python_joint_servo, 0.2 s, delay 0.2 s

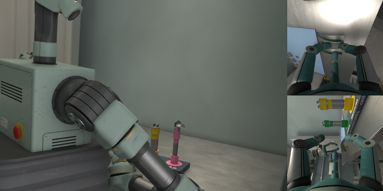R joints 41 32 -94 128 -34 -60 -47, 407 63 101, 70 71 0, -36 36 -86, 62, tips 0 -39 147, 34 19 146, -34 20 147. L joints 103 66 -116 130 -139 90 -87, 424 338 89, 27 10 -96, -58 -77 -25, 22, tips 0 19 147, 17 -10 147, -16 -9 147. Torso joints 435. Base. Camera -399 -876 520, 67 73 -16, 74 -66 8
right.servo_j([0.715, 0.556, -1.648, 2.238, -0.585, -1.054, -0.815])
right.gripper.move(0.062)
right.move_thumb(0.000, -0.039, 0.147)
right.move_index(0.034, 0.019, 0.146)
right.move_middle(-0.034, 0.020, 0.147)
left.servo_j([1.797, 1.157, -2.019, 2.276, -2.423, 1.566, -1.515])
left.gripper.move(0.022)
left.move_thumb(0.000, 0.019, 0.147)
left.move_index(0.017, -0.010, 0.147)
left.move_middle(-0.016, -0.009, 0.147)
torso.move(0.435)
base.move(0.000, 0.000, 0.000)

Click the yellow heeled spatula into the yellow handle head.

right.move_thumb(0.000, -0.040, 0.147)
right.move_index(0.034, 0.019, 0.147)
left.servo_j([1.737, 1.146, -2.034, 2.272, -2.483, 1.530, -1.465])
